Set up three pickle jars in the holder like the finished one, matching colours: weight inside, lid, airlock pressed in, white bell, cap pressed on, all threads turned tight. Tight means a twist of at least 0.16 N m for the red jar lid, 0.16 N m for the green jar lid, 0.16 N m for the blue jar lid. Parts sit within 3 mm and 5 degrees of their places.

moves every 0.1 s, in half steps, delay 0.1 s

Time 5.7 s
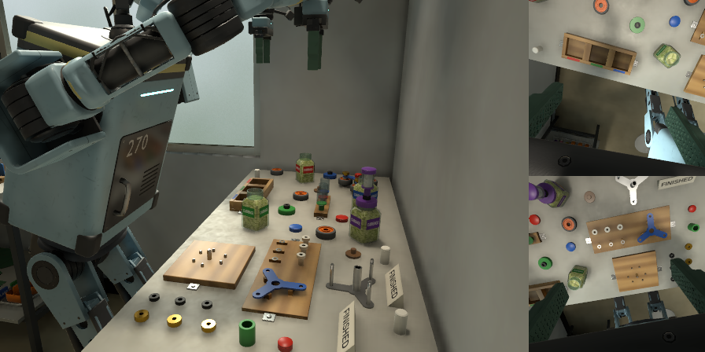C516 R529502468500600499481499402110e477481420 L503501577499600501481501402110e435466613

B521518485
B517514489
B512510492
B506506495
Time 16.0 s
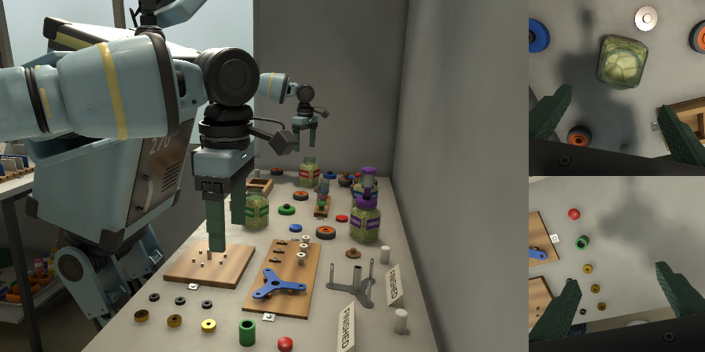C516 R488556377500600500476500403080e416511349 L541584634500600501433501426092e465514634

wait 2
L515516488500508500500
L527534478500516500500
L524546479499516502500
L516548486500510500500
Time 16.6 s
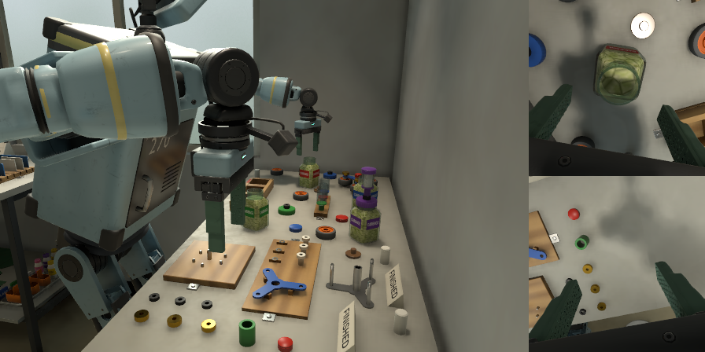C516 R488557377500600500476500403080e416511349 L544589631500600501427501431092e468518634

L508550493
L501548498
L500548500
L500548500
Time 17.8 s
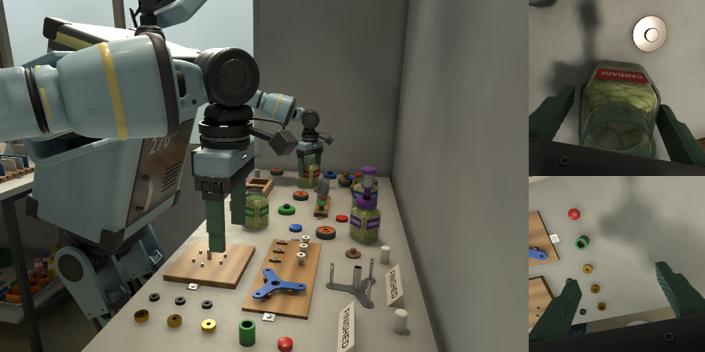C516 R488557377500600500476500403080e416511349 L546608630500600501425501433072e473527631

hold
hold
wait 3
L500470500
L496438500
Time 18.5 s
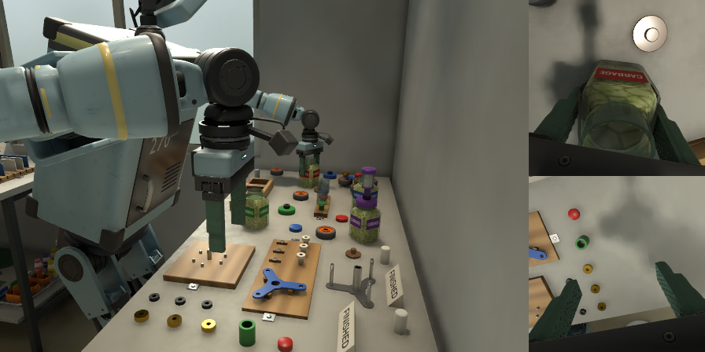C516 R488557377500600500476500403080e416511349 L545607630500600501425500434068e472526631

L487408498500496500500
L474394494500490500500
L456398489498484499500
L434422484498476499500
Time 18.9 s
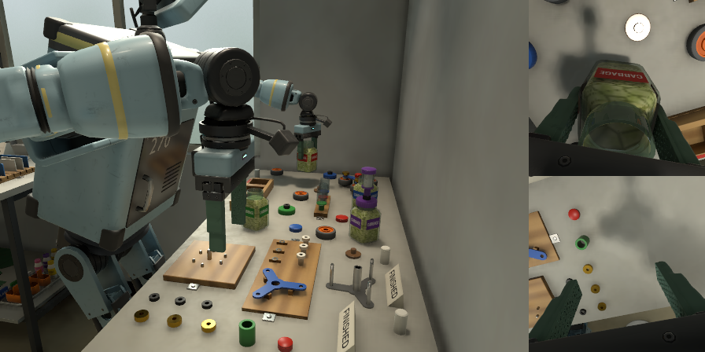C516 R488556377500600500476500403080e416511349 L540586628501600501430501428068e465514634

L412460480499468502500e429418507
L397490477499464502500e426424500
L391510476499462502500
L391520476499460502500
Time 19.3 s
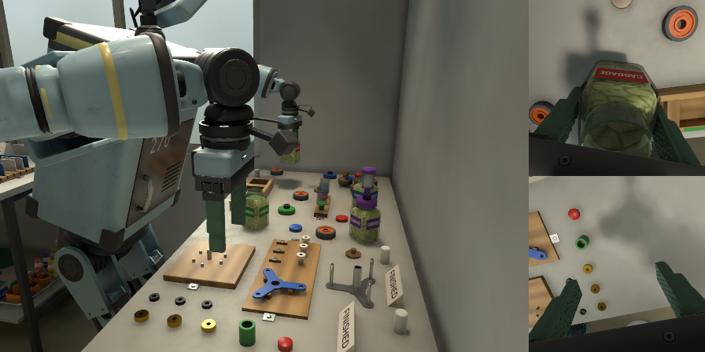C516 R488556377500600500476500403080e416511349 L522582624500600500448501415068e453500635

L397532477499462502500
L410540479500466500500
L436544485500478500500
L466540492499488502500
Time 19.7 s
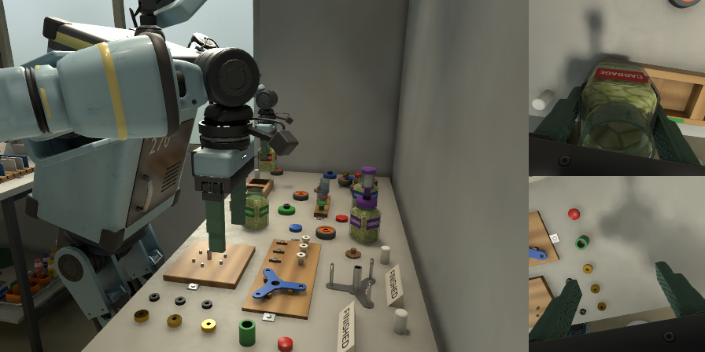C516 R488557377500600500476500403080e416511349 L500591619501600500473501404068e441488632

L488524496
hold
hold
hold
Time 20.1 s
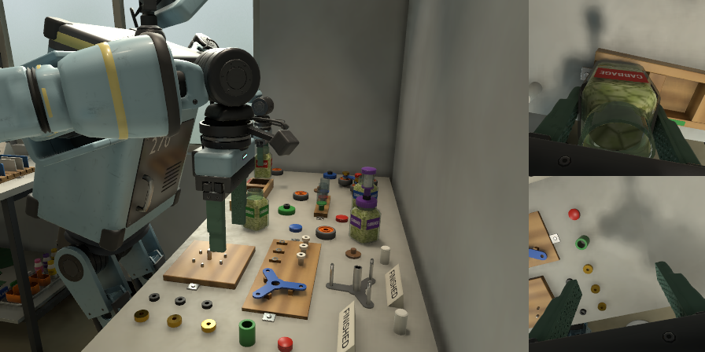C516 R488556377500600500476500403080e416511349 L499594619500600500475500403068e442489632

hold
L500498500
L496500498500502500500
L493502496500506500500
L491504495501506498500
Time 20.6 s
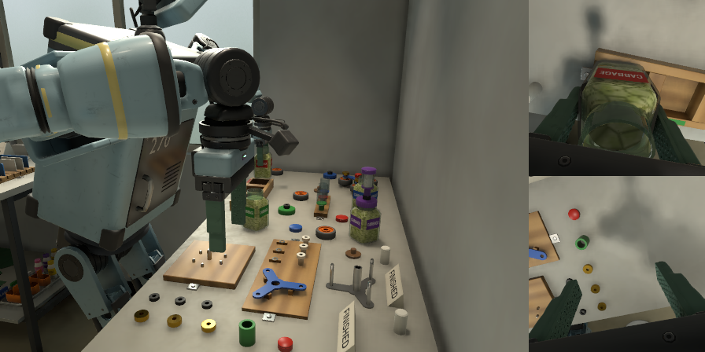C516 R488556377500600500476500403080e416511349 L498595619500600500474500403068e442489632

L491504495501506498500
L491504495500506500500
L491504495499506502500
L493504496500506500500
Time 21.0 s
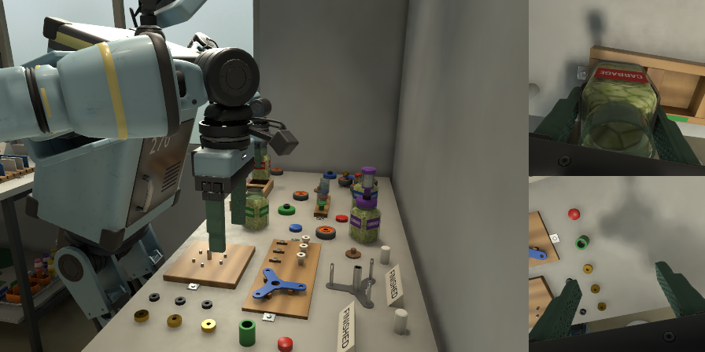C516 R488556377500600500476500403080e416511349 L496596618500600500469500405068e442488632

L493504496500506500500
L495506497
L498508499
L500510500
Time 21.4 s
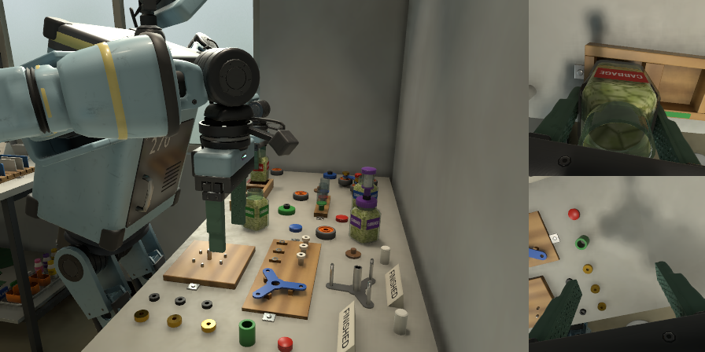C516 R488556377500600500476500403080e416511349 L495598617500600500466500406068e442489633

L500508500
L500508500
L500508500
L500508500
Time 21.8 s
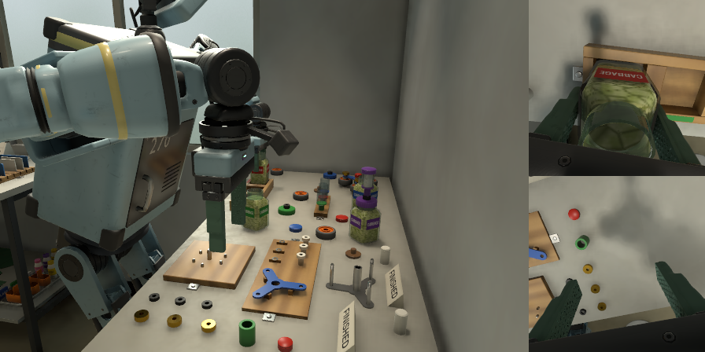C516 R488556377500600500476500403080e416511349 L495601617500600500466500406068e444490633

L500508500
L501508498
L501508498
L500508500
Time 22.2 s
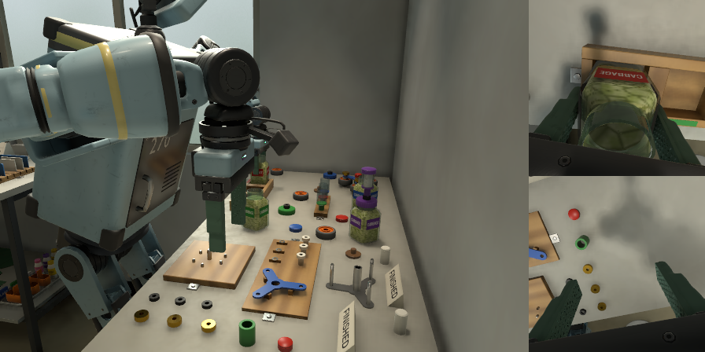C516 R488556377500600500476500403080e416511349 L495603617500600500466500406068e445492633

L500508500
L500508500
L500508500
L500508500
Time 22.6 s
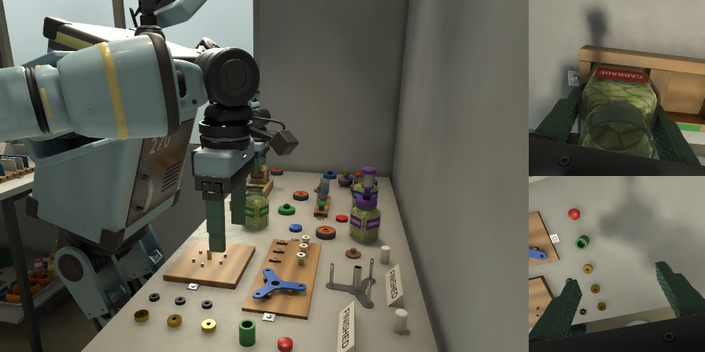C516 R488556377500600500476500403080e416511349 L495605617500600500466500406068e446493634

L498508499
L500498500
hold
hold
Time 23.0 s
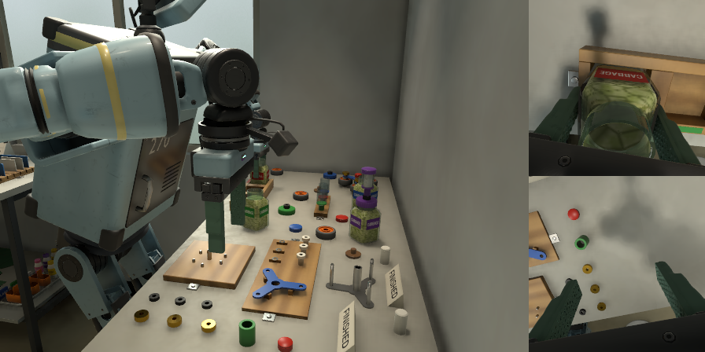C516 R488557377500600500476500403080e416511349 L495606617500600500466500406068e447493634

hold
hold
hold
L498500499500500500510
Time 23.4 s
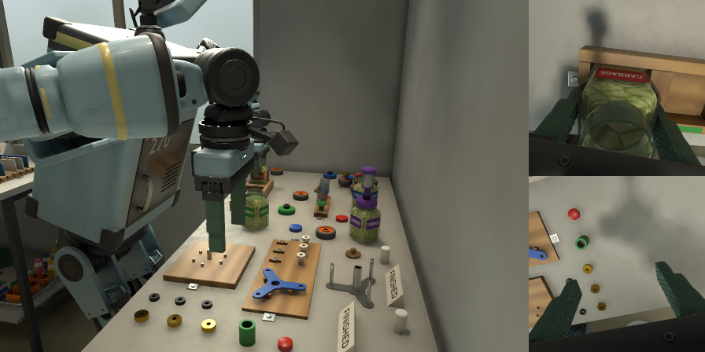C516 R488557377500600500476500403080e416511349 L495606617500600500466500406068e447493634

hold
hold
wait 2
L500480500
L500450500
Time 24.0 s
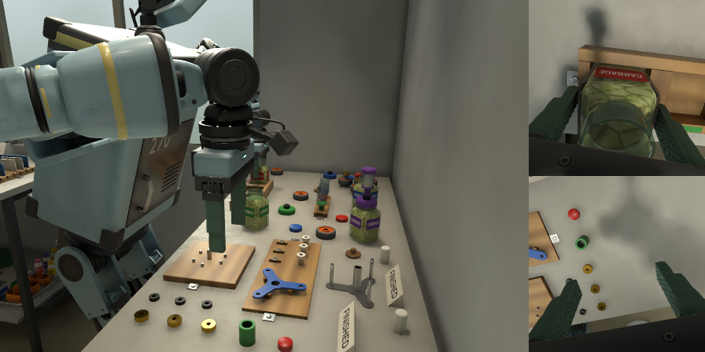C516 R488557377500600500476500403080e416511349 L495606617500600500466500406078e447493634

L500430500
L501422498
L520432488500504500500
L546448472500510500514
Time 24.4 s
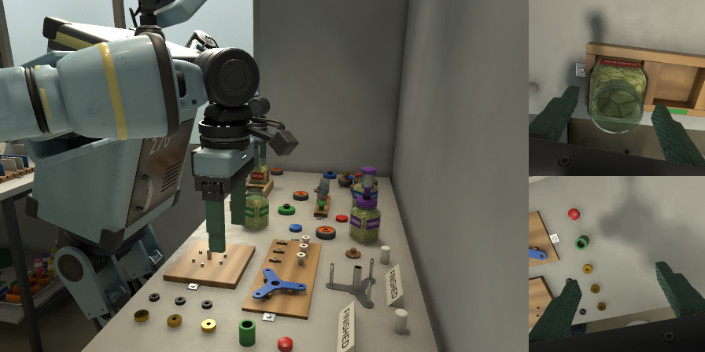C516 R488557377500600500476500403080e416511349 L496590617500600500466500406078e439484631

L577466454500516500500
L599478442500520500500e568566521
L609488436500520500500e583592522
L612492434500522500500
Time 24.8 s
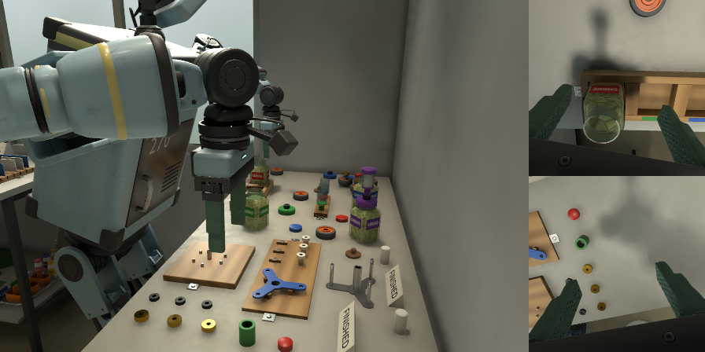C516 R488557377500600500476500403080e416511349 L510584608500600500456500410092e448491633

L612496434500522500500
L612500434500522500500
L610502435500522500500
L610504435500522500500e609620436
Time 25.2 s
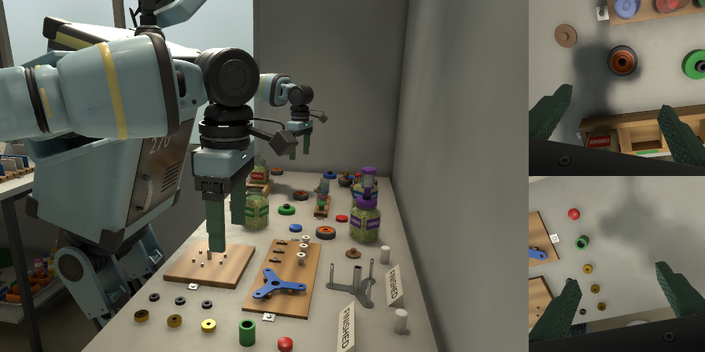C516 R488557377500600500476500403080e416511349 L538583592500600500441500420092e475527630

L613504432501522498500
L611502431501522498500
L607504435501522498500
L602504440501520498500
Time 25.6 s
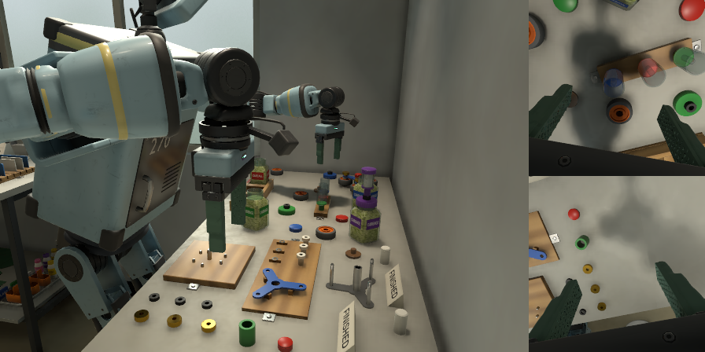C516 R488556377500600500476500403080e416511349 L562583577500600500428499430092e498542611

L586502450501516498500
L561500464501512498500
L534500481502508496500
L513502497
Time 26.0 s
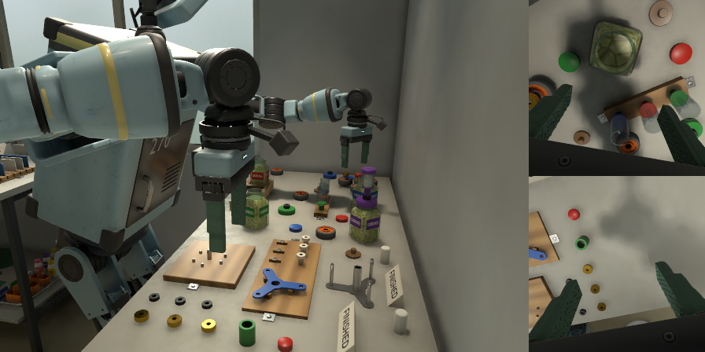C516 R488557377500600500476500403080e416511349 L578584567499600500421499439092e509542597

hold
hold
L500500500500500500500
hold
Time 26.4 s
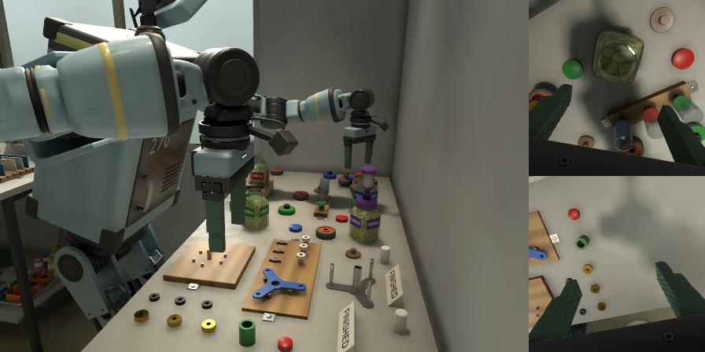C516 R488557377500600500476500403080e416511349 L579584568500600500421501439092e509542597

L505504496
L520518483
L533534474500502500500
L530544477
L519546485500502500500
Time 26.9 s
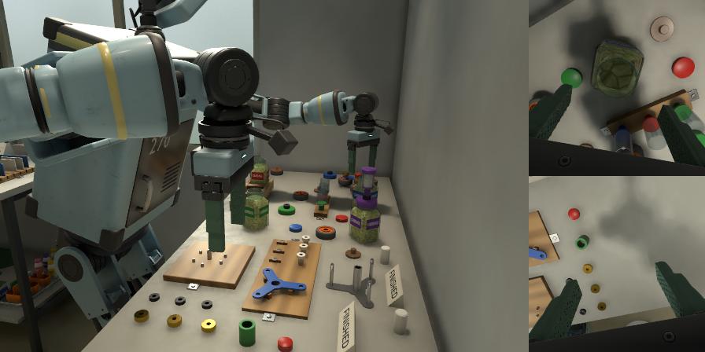C516 R488557377500600500476500403080e416511349 L584589564500600500420500440092e513544590

L507548495
L501550498
L500550500
L500546500
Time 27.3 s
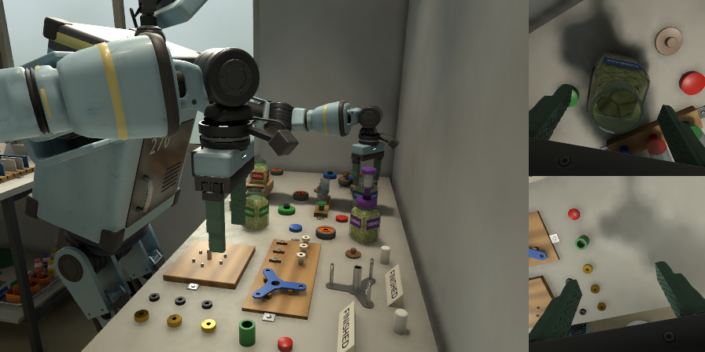C516 R488556377500600500476500403080e416511349 L585600563500600500420500440092e513548587

L500542500
L500534500
L500518500
hold
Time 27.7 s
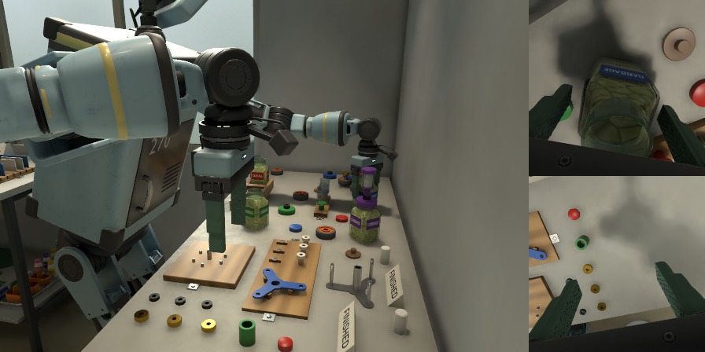C516 R488557377500600500476500403080e416511349 L585608563500600500420500440092e512550586

hold
L500500500500500500467
hold
hold
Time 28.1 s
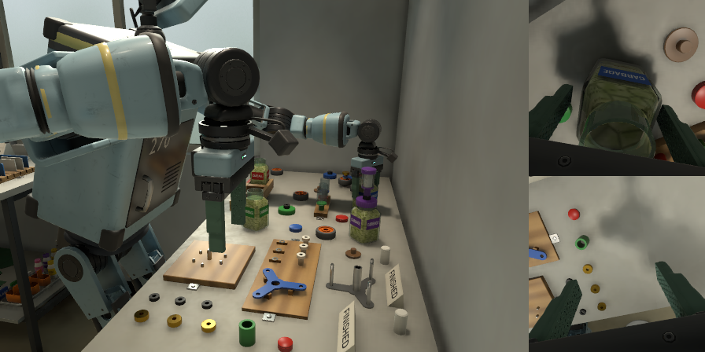C516 R488557377500600500476500403080e416511349 L585608563500600500420500440077e512550586

hold
hold
hold
L500498500500500500492
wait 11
L500472500
L500444500
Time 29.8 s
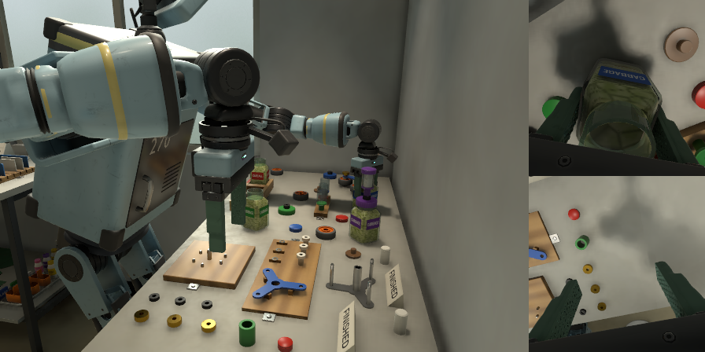C516 R488557377500600500476500403080e416511349 L585608563500600501420500440066e512550587

L500416500e506462514
L498400499e509458513
L500392500e511458510
L498404499e511464505
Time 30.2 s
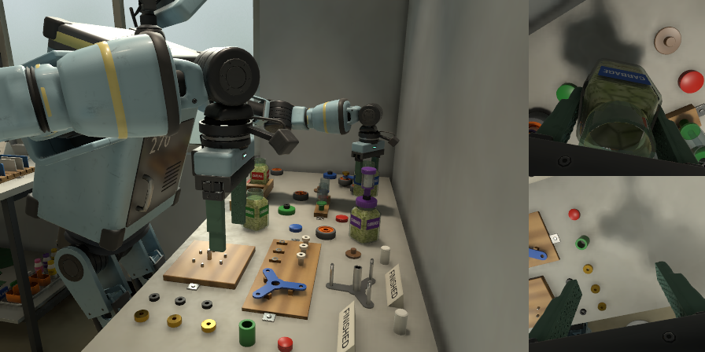C516 R488556377500600500476500403080e416511349 L585589563500600500420500440066e514542589

L500422500e508468502
L500446500e505476498
L500472500
hold
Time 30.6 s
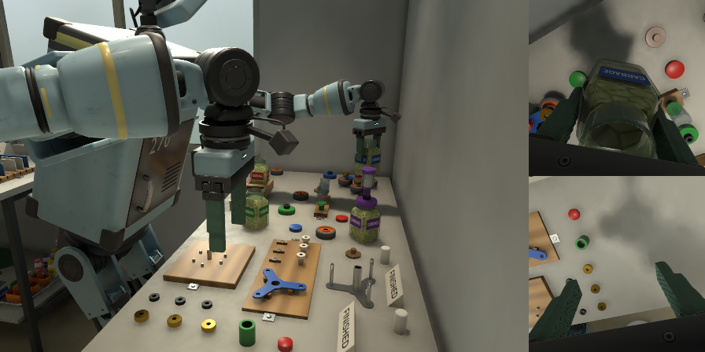C516 R488556377500600500476500403080e416511349 L585575563500600500420500440066e515536589

hold
L500498500498500499500
hold
hold
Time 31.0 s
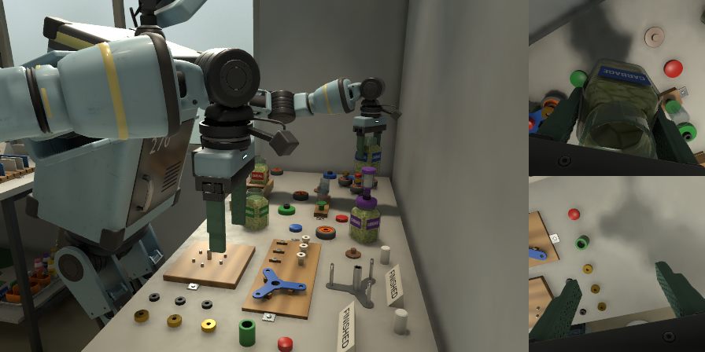C516 R488557377500600500476500403080e416511349 L585575563500600500420500440066e515537590

B499497500
B497491501
L497496496 B494484501
B492479501
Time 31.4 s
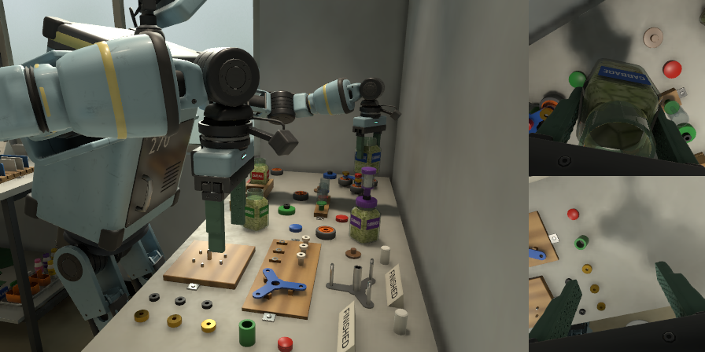C516 R487556375500600500476500403080e414511346 L584575561500600499420500440066e513537587

B490474501
B489470502
B488467502
B487466502
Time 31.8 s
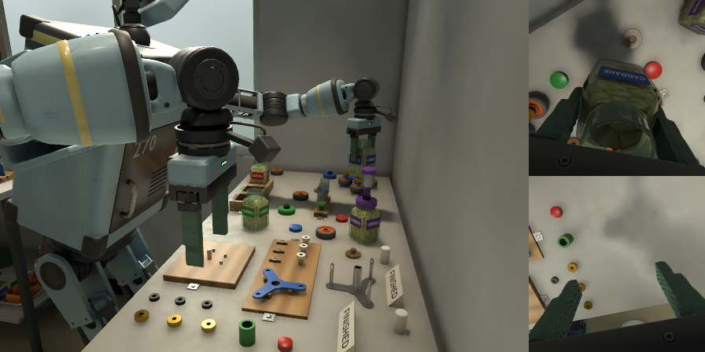C516 R481556366500600500476500403080e409511338 L578575553500600500420500440066e507537579

B487465502
B487466502
B488469501
B490473501
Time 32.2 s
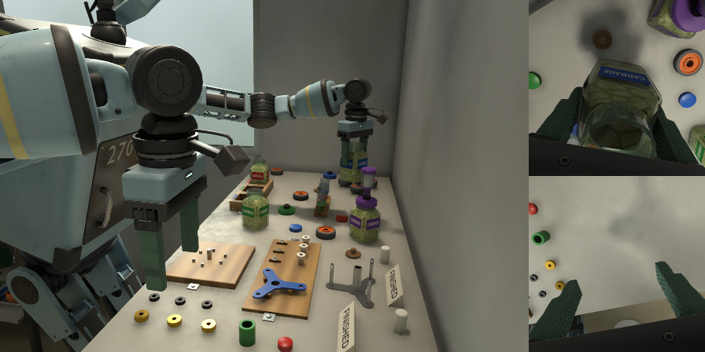C516 R471557352500600500477500403080e399511322 L567574538500600500421500439066e495537563

B492477501
B493482501
B495488501
B498494501
